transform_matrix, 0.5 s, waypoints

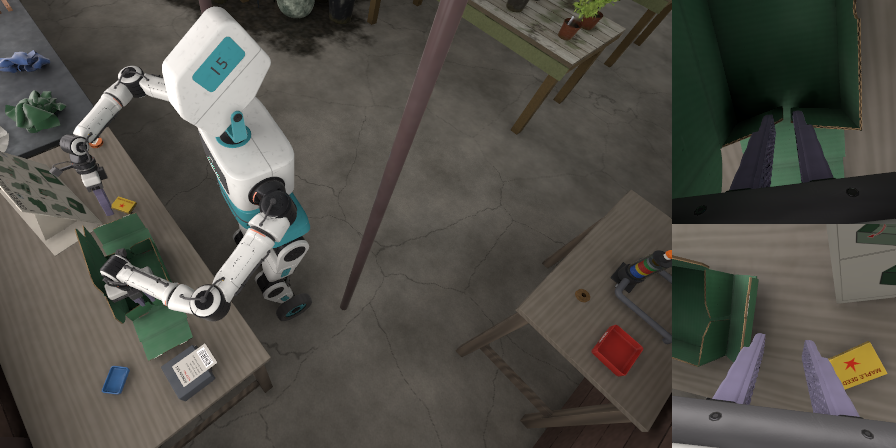R 513 -240 126, 8 33 -94, 4 -94 -33, 44. L 508 143 77, 1 -1 -100, -100 -1 -1, 22. Base. Camera 278 771 1329, -34 -39 -85, -85 52 10
right matrix: 0.996 0.036 0.079 0.513 0.008 -0.943 0.332 -0.240 0.086 -0.331 -0.940 0.126; gripper: 0.044
left matrix: 0.010 -1.000 0.014 0.508 -1.000 -0.010 -0.007 0.143 0.007 -0.014 -1.000 0.077; gripper: 0.022
base: 0.000 0.000 0.000

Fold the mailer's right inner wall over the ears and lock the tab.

right matrix: 0.996 0.036 0.080 0.515 0.007 -0.940 0.341 -0.244 0.087 -0.339 -0.937 0.123; gripper: 0.047
left matrix: 0.015 -1.000 -0.002 0.507 -1.000 -0.015 0.003 0.149 -0.003 0.002 -1.000 0.060; gripper: 0.025
